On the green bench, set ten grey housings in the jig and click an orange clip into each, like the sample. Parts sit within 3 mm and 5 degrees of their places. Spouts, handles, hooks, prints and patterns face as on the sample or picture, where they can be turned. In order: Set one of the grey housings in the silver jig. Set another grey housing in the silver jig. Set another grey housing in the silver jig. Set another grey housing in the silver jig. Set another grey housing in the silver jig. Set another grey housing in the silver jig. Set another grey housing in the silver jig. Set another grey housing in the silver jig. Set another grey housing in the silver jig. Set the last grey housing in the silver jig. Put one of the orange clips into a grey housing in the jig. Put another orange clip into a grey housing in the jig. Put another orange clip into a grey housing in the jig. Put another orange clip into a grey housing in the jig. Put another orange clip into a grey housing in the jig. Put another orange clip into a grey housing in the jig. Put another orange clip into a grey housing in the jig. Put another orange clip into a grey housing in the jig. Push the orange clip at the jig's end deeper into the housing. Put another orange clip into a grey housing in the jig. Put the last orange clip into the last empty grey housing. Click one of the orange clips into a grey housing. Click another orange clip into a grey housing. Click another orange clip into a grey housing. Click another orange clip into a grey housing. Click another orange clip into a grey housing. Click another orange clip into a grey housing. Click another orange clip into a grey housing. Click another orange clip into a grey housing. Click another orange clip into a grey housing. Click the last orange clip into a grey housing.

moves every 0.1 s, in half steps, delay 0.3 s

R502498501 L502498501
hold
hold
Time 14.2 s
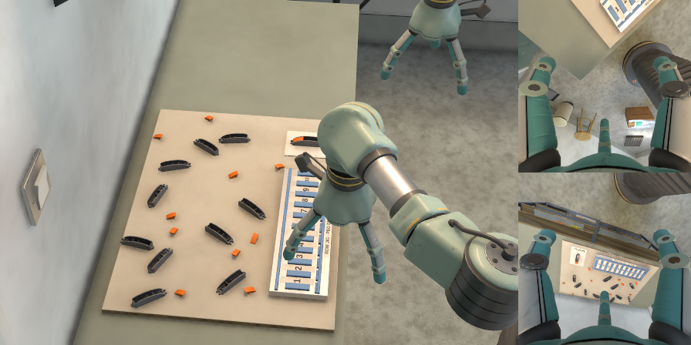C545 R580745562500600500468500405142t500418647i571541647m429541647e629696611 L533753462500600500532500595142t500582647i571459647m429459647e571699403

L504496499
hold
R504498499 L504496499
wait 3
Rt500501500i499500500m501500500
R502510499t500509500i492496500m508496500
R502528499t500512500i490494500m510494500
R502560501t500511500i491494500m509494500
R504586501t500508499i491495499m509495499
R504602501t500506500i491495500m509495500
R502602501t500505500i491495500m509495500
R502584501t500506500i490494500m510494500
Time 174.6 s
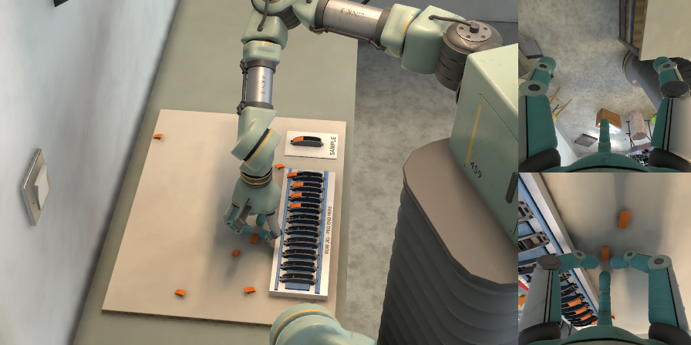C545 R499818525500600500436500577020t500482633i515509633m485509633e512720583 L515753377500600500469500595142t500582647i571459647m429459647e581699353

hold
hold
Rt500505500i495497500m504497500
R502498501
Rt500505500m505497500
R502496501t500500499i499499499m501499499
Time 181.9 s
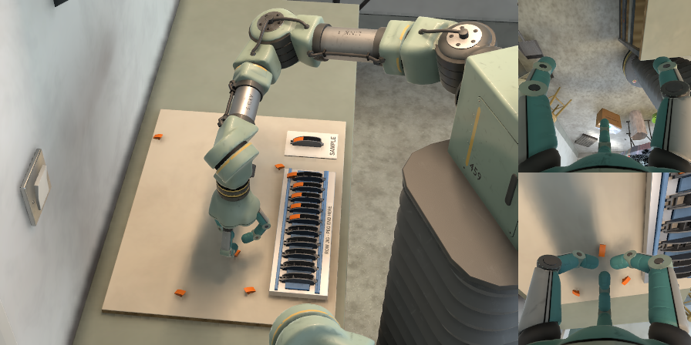C545 R489811511501600500564500423019t500482633i515509632m485508633e511737576 L515753377500600500469500595142t500582647i571459647m429459647e581699353

hold
R502498501500500500500
hold
R502500499
R502508499
R502518499500498500500
R502524499
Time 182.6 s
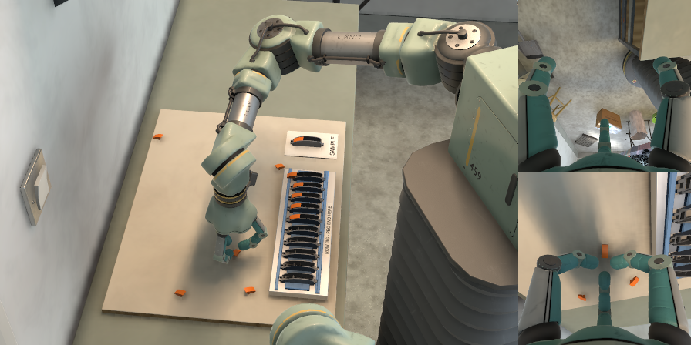C545 R488814510500600500559500419019t500482633i515509632m485508633e511740575 L515753377500600500469500595142t500582647i571459647m429459647e581699353

R502522499e496506486
R502516499e497504488
R502510499
hold
hold
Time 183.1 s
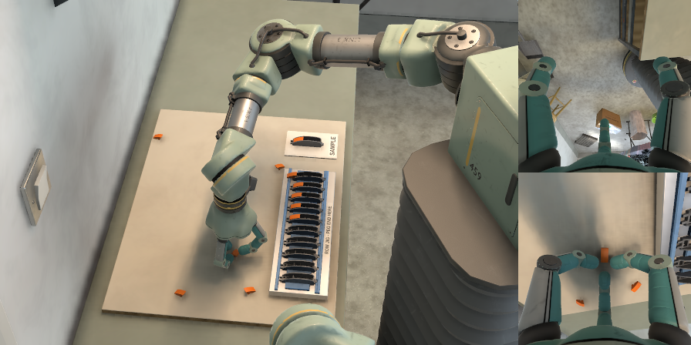C545 R488818510501600500560500420019t500482633i515509632m485508633e511742574 L515753377500600500469500595142t500582647i571459647m429459647e581699353

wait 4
R500496500
hold
hold
hold
Rt500505500i496498500m504498500
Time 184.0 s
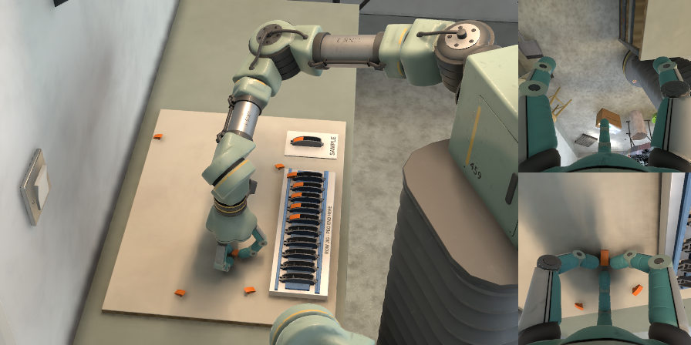C545 R488819510500600500560500420019t500482633i515509632m485508633e511742574 L515753377500600500469500595142t500582647i571459647m429459647e581699353

R502498501501498502500
Rt500505500i496498500m504498500
R502494501t500502500m501499500
R502482501t500501499i498499499m501499499
R505464503500496500500
R514446505502482499500t500502498i498498498m502499499
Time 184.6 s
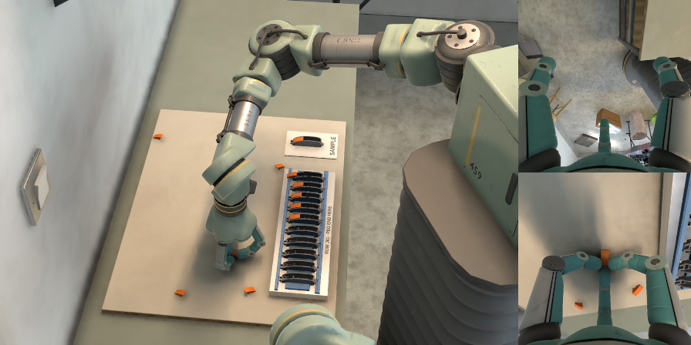C545 R488819510500600500560500420011t500487633i512507633m489506633e511742574 L515753377500600500469500595142t500582647i571459647m429459647e581699353

R525438510504462499500t500502499
R540452516507434496500
R551470521509414495500
R560488523511400493500
R563494524511396493500
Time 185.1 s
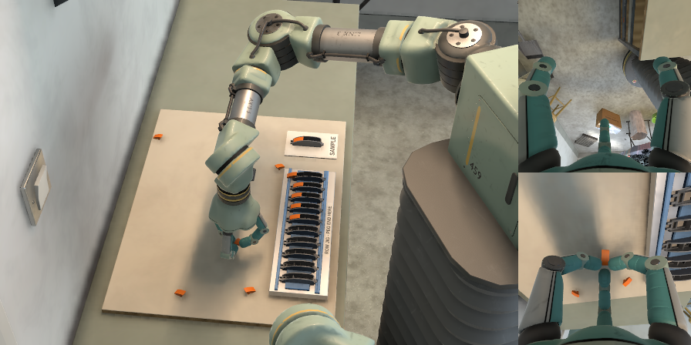C545 R490811510500600501571501429010t500487633i512508633m490505632e510737575 L515753377500600500469500595142t500582647i571459647m429459647e581699353

R563498526512396491500
R563498526511396489500
R563498526511396487500
R563498524510396485500
R563498524510396483500e489472484
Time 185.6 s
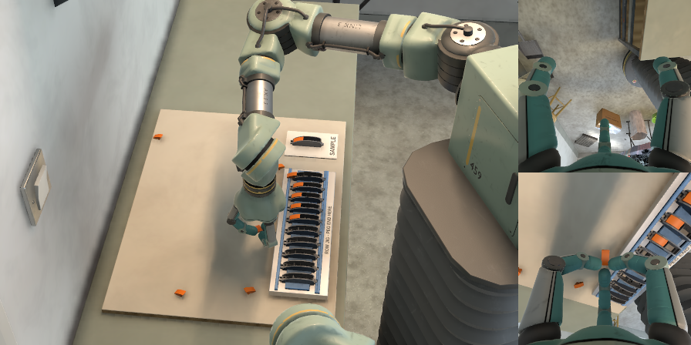C545 R502809516501600510600500496009t500487633i512508633m491505631e510730577 L515753377500600500469500595142t500582647i571459647m429459647e581699353

R560500523509398481500e487468483
R553504521507412481500
R542508518506430484500
R528508511504456491500
R514508506503476495500
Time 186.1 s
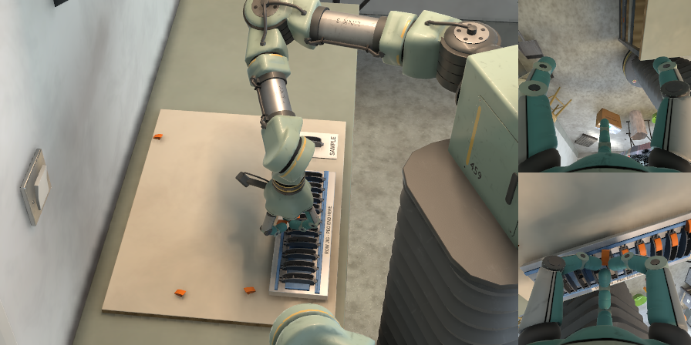C545 R516809521502598518573486567009t500487633i512508633m491505631e508724575 L515753377500600500469500595142t500582647i571459647m429459647e581699353

hold
hold
hold
hold
R504498499498504501500
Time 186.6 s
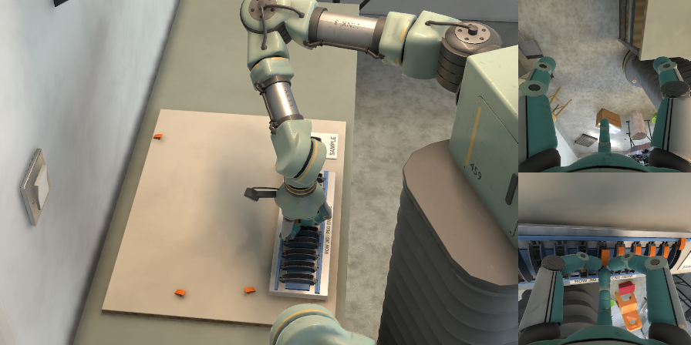C545 R520811523502598521551480584009t500487633i512508633m491505631e507723573 L515753377500600500469500595142t500582647i571459647m429459647e581699353

R504498499496508499500
R504500499
R502502499496506499500
R502502499
R502504499
R502504499498500501500
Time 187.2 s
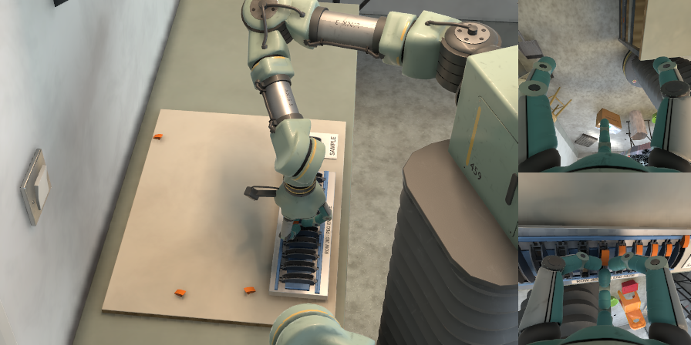C545 R520811523504598520554482582009t500487633i512508633m491505631e508724574 L515753377500600500469500595142t500582647i571459647m429459647e581699353

R502504499494500502500
R501504502482500503500
R502504506472500503500
R504502507470500504500
R504500507474500503500
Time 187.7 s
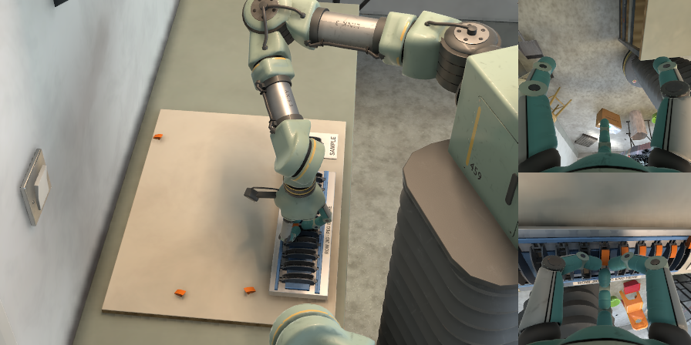C545 R520812522503599517555484582009t500487633i512508633m491505631e508725575 L515753377500600500469500595142t500582647i571459647m429459647e581699353

R503498503482500503500
hold
hold
hold
hold
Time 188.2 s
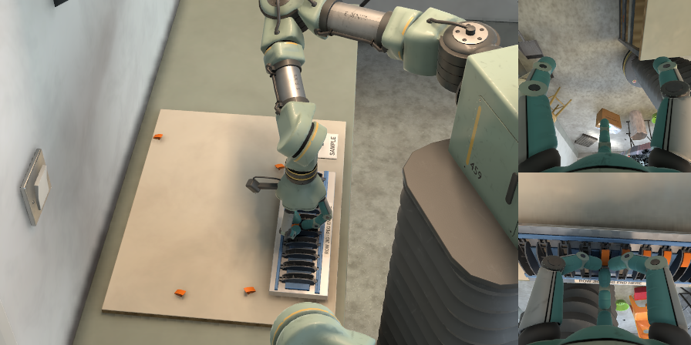C545 R521813523501600498555501583009t500487633i512508633m491505631e516727588 L515752377500600500469500595142t500582647i571459647m429459647e581699353

hold
hold
hold
Rt500501499i499498499
Rt500501500i500499500
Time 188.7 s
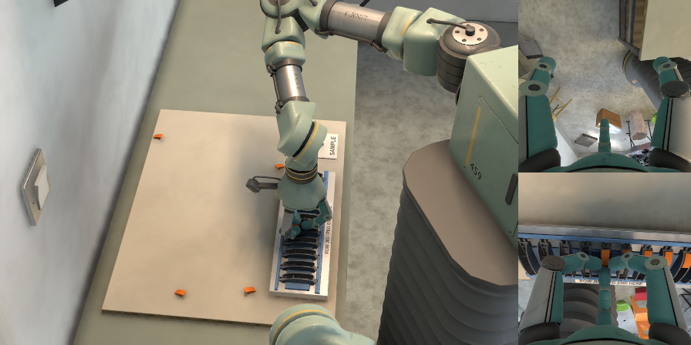C545 R520813523501600498555501583009t500487633i512508633m491505631e517727589 L515753377500600500469500595142t500582647i571459647m429459647e581699353

Rt500499500i501500500m499500500
Rt500498500i502501500m498501500
Rt500496500i503502500m496502500
Rt500496500m495503501
Ri502501500
Ri501500500m497502501
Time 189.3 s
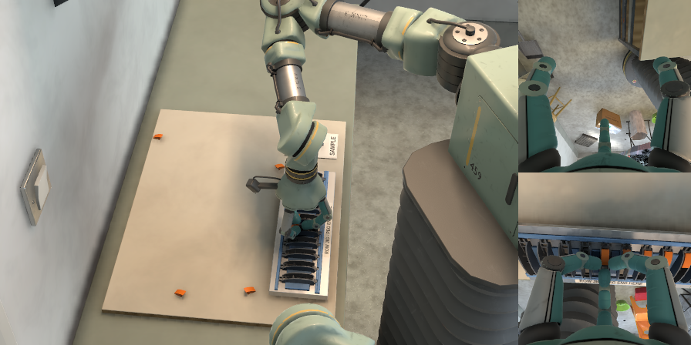C545 R520813523501600498555501583011t500486633i513508633m490505631e517727589 L515753377500600500469500595142t500582647i571459647m429459647e581699353

hold
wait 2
R501492502
R500484500500504500500
R494474491500520500500
R489470482502540499500
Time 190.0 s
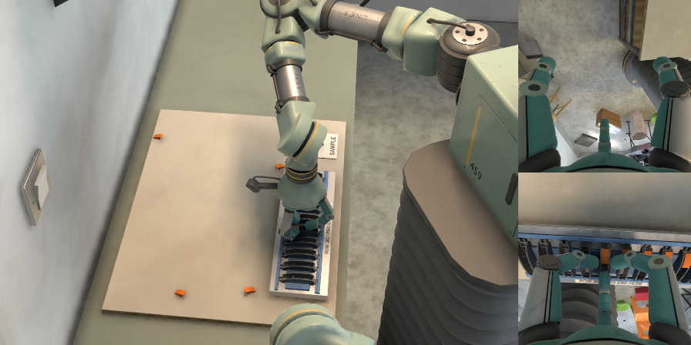C545 R520813523501600498555501583019t500482633i515509633m485509633e517727589 L515753377500600500469500595142t500582647i571459647m429459647e581699353

R477476469502566499500
R471486460501586498500
R465494454501600498500e476520459
R464496452502604499500
R464498452502606499500
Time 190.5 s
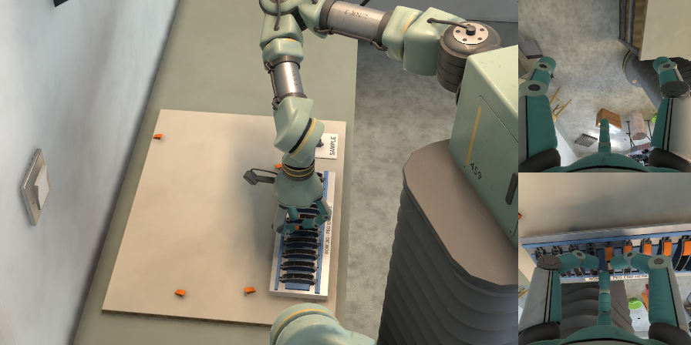C545 R518809520501600498571501571019t500482633i515509633m485509633e516726587 L515753377500600500469500595142t500582647i571459647m429459647e581699353

R464498452502606499500
R465498454502608499500
R465498454502608501500
R465498454501608502500
R462498452501606502500
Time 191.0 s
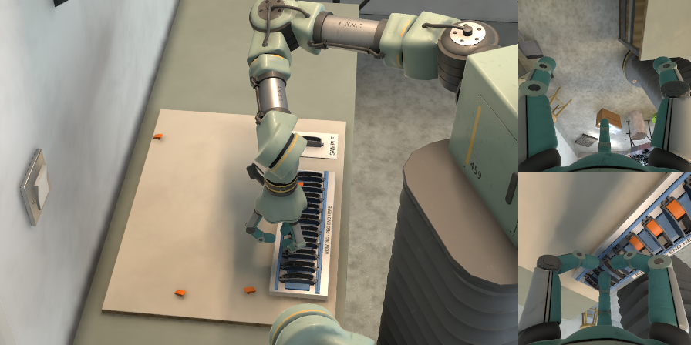C545 R510808510501600499600499501019t500482633i515509633m485509633e511731578 L515753377500600500469500595142t500582647i571459647m429459647e581699353

R462498452500606500500e486528448
R464498452502606499500e486526448
R465498454501606502500e488526447
R465502456501604502500
R471512460501592502500
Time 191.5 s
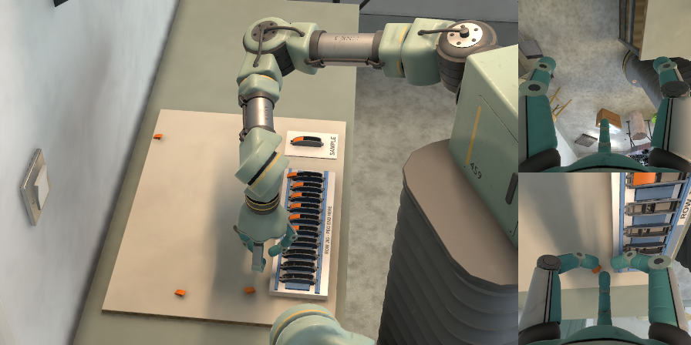C545 R501808499501600500570499429019t500482633i515509633m485509633e508738569 L515753377500600500469500595142t500582647i571459647m429459647e581699353

R475524469500574500500
R487528481500546500500
R494524491500524500500
R499514498
hold
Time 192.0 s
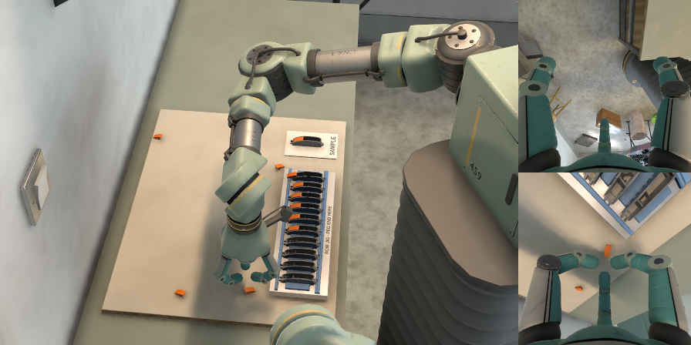C545 R494810490500600500504500400019t500482633i515509633m485509633e506745559 L515753377500600500469500595142t500582647i571459647m429459647e581699353

hold
hold
hold
R502508501
R502518499
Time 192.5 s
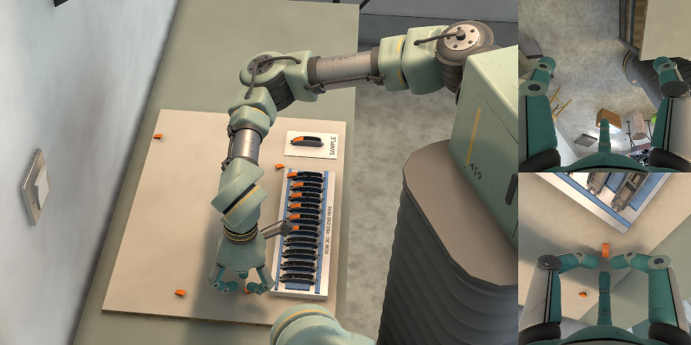C545 R493814489500600500494500400019t500482633i515509633m485509633e507748557 L515753377500600500469500595142t500582647i571459647m429459647e581699353

R502526499
R502522499
R502516501
R502510501
hold
hold
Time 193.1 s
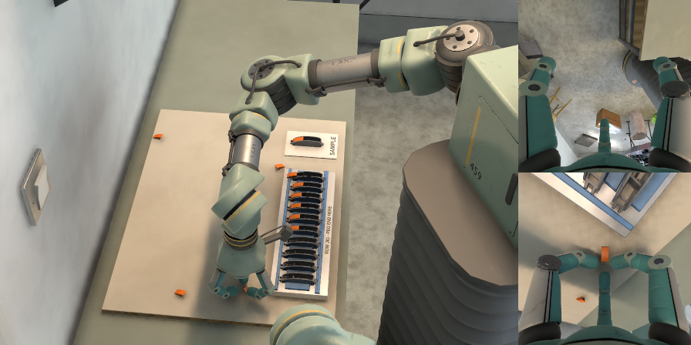C545 R493818488500600500494500400019t500482633i515509633m485509633e508751557 L515753377500600500469500595142t500582647i571459647m429459647e581699353

hold
R501498502499500502500t500505500i496498500m504498500
Rt500506500i496497500
Ri496497500m504498500
R502494501t500500499i499499499m501499499
R502482501t500501499i498498498m502499499
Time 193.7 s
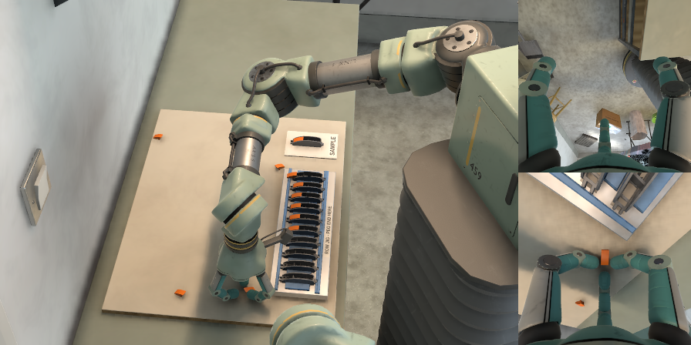C545 R493819488500600500494500400016t500484633i514508633m486508633e508751557 L515753377500600500469500595142t500582647i571459647m429459647e581699353

R503464503500496500500i497498498
R508446508502480499500t500502499
R515438517504460499500i498498499
R525450524506434498500
R532470533507412496500
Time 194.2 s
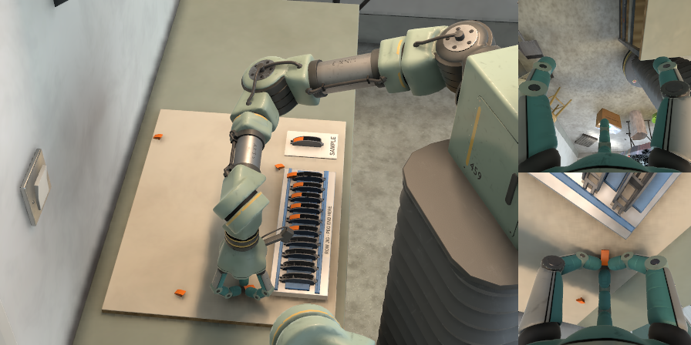C545 R493817488499600500494500400011t500486633i512507633m489506632e508750557 L515753377500600500469500595142t500582647i571459647m429459647e581699353

R539488537509398495500
R540494539509394494500
R540498539508392492500
R538498539508392490500
R538498539508392490500
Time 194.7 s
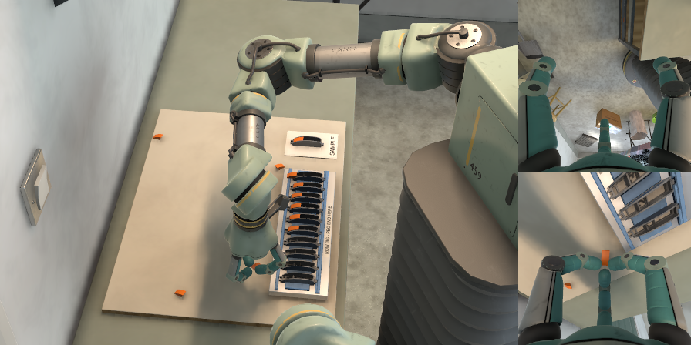C545 R499809494500600505550504413010t500486633i511508633m490506632e505739561 L515753377500600500469500595142t500582647i571459647m429459647e581699353

R540498539507392488500
R540498539509392487500
R539498537508392485500e494460502
R539498537508392483500e494458500
R539498537505394482500
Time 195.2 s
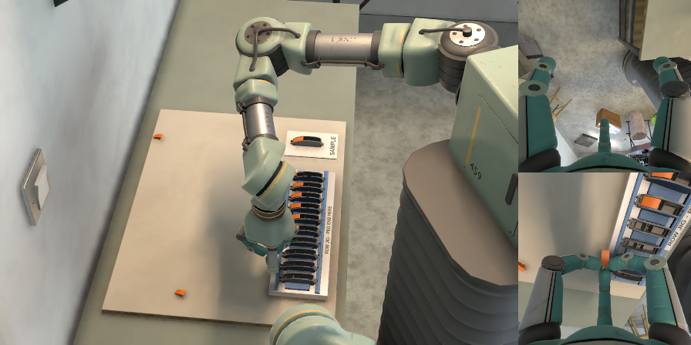C545 R506809502501599510595502469010t500486633i511508633m490506632e505733564 L515753377500600500469500595142t500582647i571459647m429459647e581699353

R540498539505394482500
R538498539507398479500
R532502535505410482500
R526508526504428484500
R517510516504454491500
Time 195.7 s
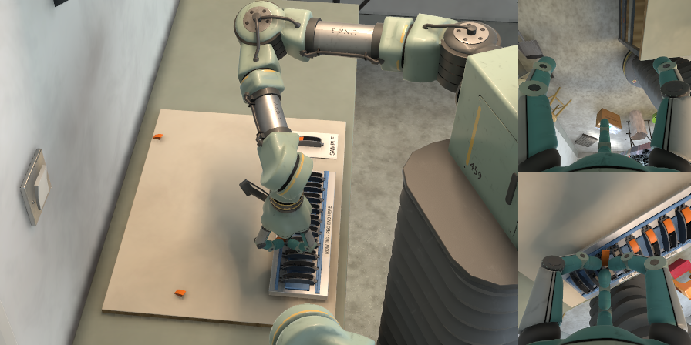C545 R514809510502599517587490548010t500486633i511508633m490506632e504725565 L515753377500600500469500595142t500582647i571459647m429459647e581699353

R510508508503476495500
R505504503
hold
hold
hold
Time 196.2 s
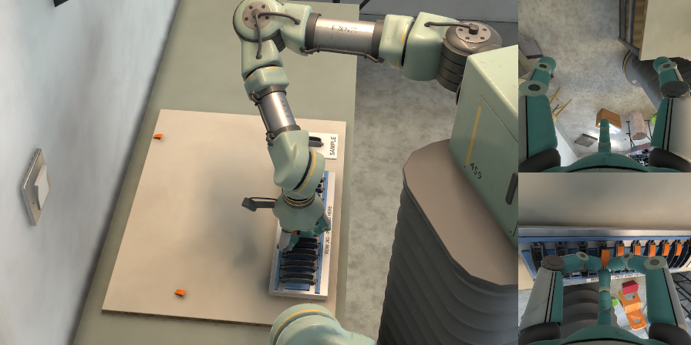C545 R519810515502598521553481583010t500486633i511508633m490506632e504721564 L515753377500600500469500595142t500582647i571459647m429459647e581699353

R502500501498500501500
R502502499498500499500
hold
R501504498498500501500
R501504498496500501500
R502504499492500502500
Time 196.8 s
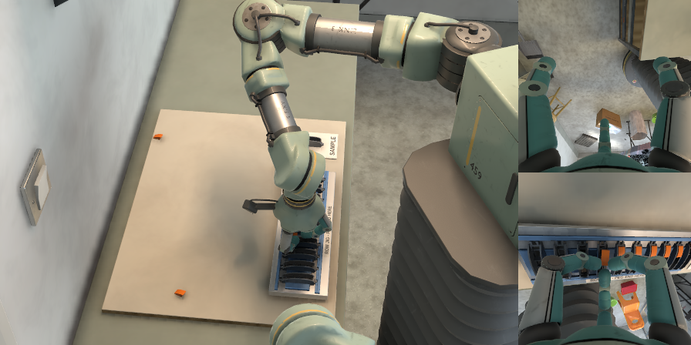C545 R519811515503598521552481583010t500486633i511508633m490506632e504722565 L515753377500600500469500595142t500582647i571459647m429459647e581699353

R503504503484500502500
R504504507474500503500
R502504508469500502500
R502502508471500502500
R501500504482500503500
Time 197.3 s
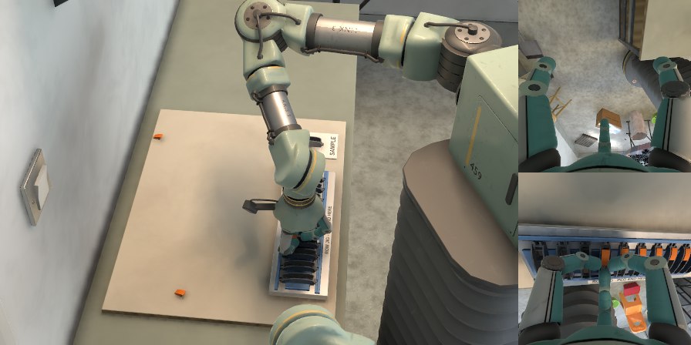C545 R519812515502599515552487584010t500486633i511508633m490506632e505723567 L515753377500600500469500595142t500582647i571459647m429459647e581699353

hold
hold
hold
hold
R502492501
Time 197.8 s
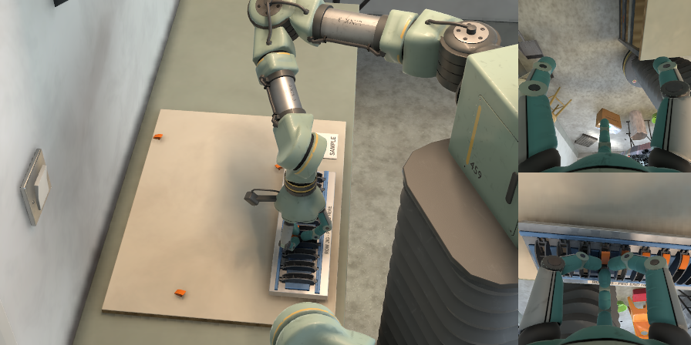C545 R520813516500600500552500585010t500486633i511508633m490506632e511726579 L515752377500600500469500595142t500582647i571459647m429459647e581699353

R502486501502500499500
R502484501514500498500
R501486498528500497500
R501490498534500497500
R499494496532500497500
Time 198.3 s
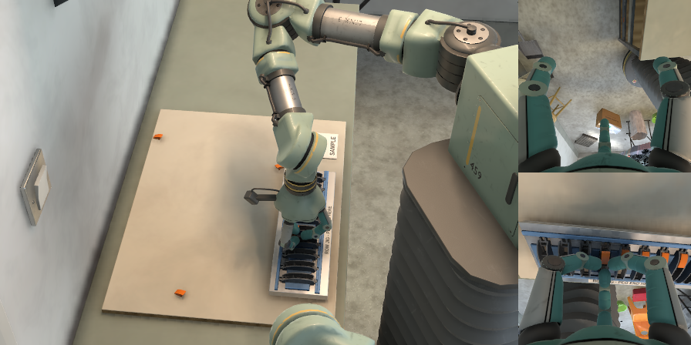C545 R519812515500600500552500585010t500486633i511508633m490506632e511725579 L515753377500600500469500595142t500582647i571459647m429459647e581699353

R502496499520500499500
hold
hold
hold
hold
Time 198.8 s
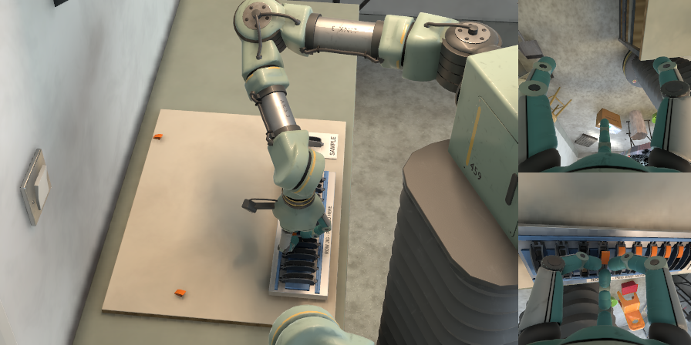C545 R519811515503598521552481583010t500486633i511508633m490506632e504722566 L515753377500600500469500595142t500582647i571459647m429459647e581699353

hold
hold
R500500500
hold
hold
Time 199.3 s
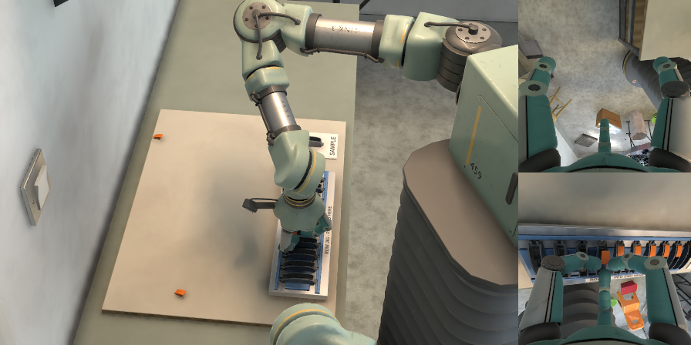C545 R519811516503598521552481583010t500486633i511508633m490506632e504722565 L515753377500600500469500595142t500582647i571459647m429459647e581699353

hold
R501496502
R496492501
R477488506494500502500
R451486509488500501500
R417490516480500503500e523480562
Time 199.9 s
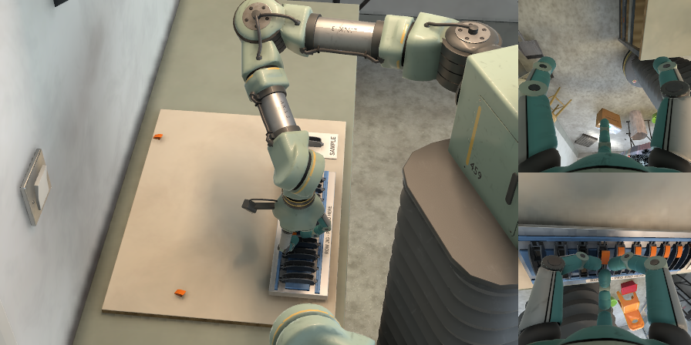C545 R519811516503598521552481583010t500486633i511508633m490506632e504722565 L515753377500600500469500595142t500582647i571459647m429459647e581699353

R396498522474500503500
R394518523474500503500
R412536520476500504500
R445546513
R472540505492500502500
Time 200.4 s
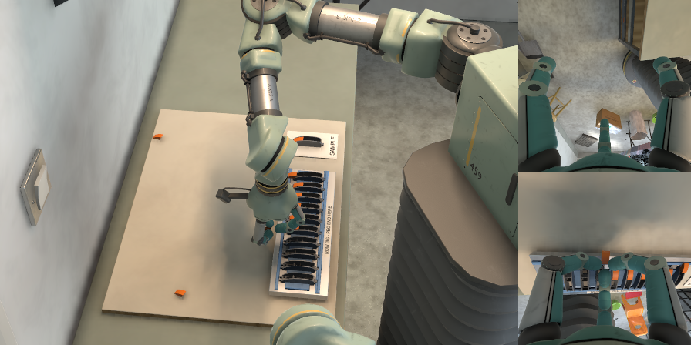C545 R504809518501600509552492585010t500486633i511508633m490506632e507719574 L515753377500600500469500595142t500582647i571459647m429459647e581699353

R492522500
R500508500
hold
hold
hold
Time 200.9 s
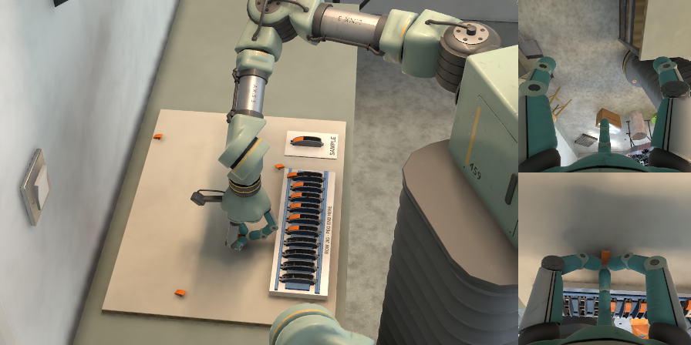C545 R494817520500600500552500585010t500486633i511508633m490506632e511725579 L515753377500600500469500595142t500582647i571459647m429459647e581699353

hold
R496502501500500471500e493520483
R492506502501500442500
R490508501500500423500
R495506495497500445500
R499502496497500472500
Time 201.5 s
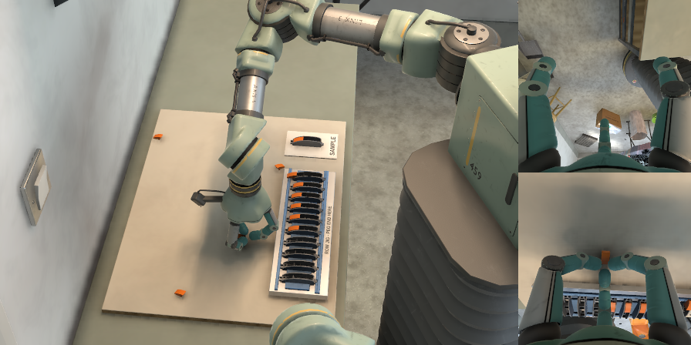C545 R494818520503600501552498585010t500486633i511508633m490506632e510725579 L515753377500600500469500595142t500582647i571459647m429459647e581699353

hold
hold
hold
hold
hold
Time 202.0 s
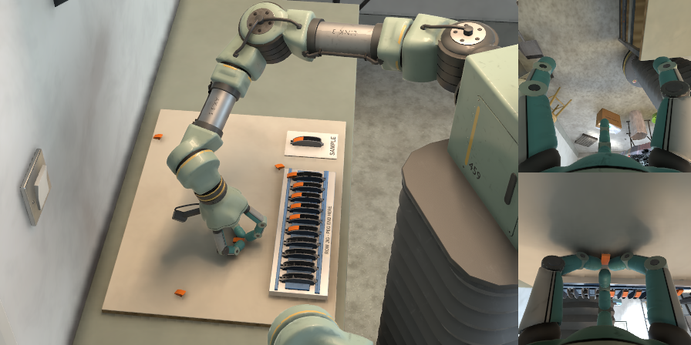C545 R494819520538592499548481585010t500486633i511508633m490506632e507730571 L514753377500600500469500595142t500582647i571459647m429459647e581699353

Ri499498499
Rt500501500i500499500
Rt500499500i501500500m499501500
Rt500497500i502501500m498501500
Rt500496500i504502500m496502500
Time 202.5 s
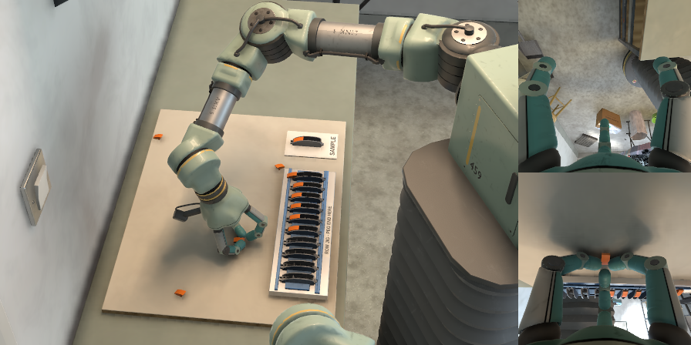C545 R494819520538592499548481585010t500486633i511508633m490506632e507730571 L515753377500600500469500595142t500582647i571459647m429459647e581699353

hold
hold
Ri501500500m498501501
hold
Ri500499500
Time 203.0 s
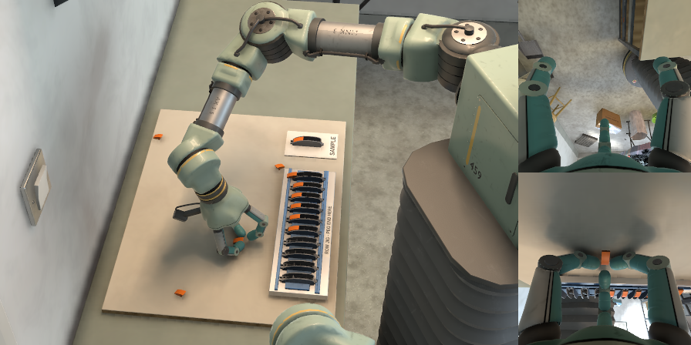C545 R494819520538593499548481585017t500483633i514509633m487507632e507730571 L515753377500600500469500595142t500582647i571459647m429459647e581699353

R502494499
R502480499
R502462499501500504500
R504444501501502512500
R505438503502502524500
R505452503502504539500
R507476502500506548500
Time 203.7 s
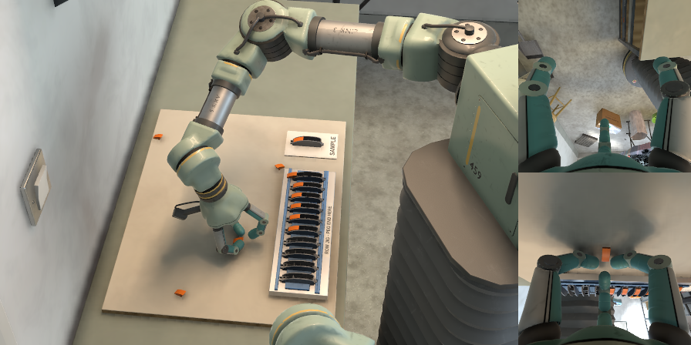C545 R494817520538593499548481585019t500482633i515509633m485508632e507728571 L515753377500600500469500595142t500582647i571459647m429459647e581699353

R506504500500506548500
R506522498500506539500
R504528499501504525500
R504524499499502513500
R502514499
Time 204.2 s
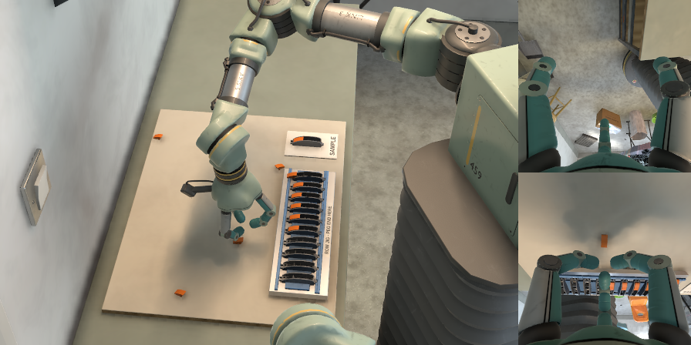C545 R494809520511599500555494583019t500482633i515509633m485508632e511722580 L515753377500600500469500595142t500582647i571459647m429459647e581699353

hold
hold
hold
hold
R502498501
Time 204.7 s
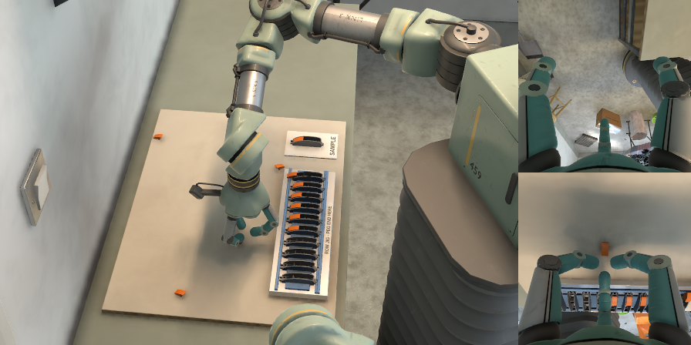C545 R494814520500600500556500583019t500482633i515509633m485508632e511724581 L515753377500600500469500595142t500582647i571459647m429459647e581699353

R501508502
R499518502500498500500
R499524502
R501522502
R500516500
R502510499
R502504499
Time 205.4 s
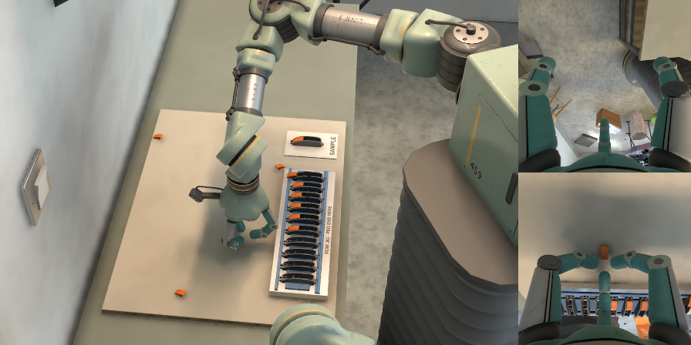C545 R493817520500600500556500583019t500482633i515509633m485508632e511726580 L515753377500600500469500595142t500582647i571459647m429459647e581699353

hold
R502498501
hold
hold
hold
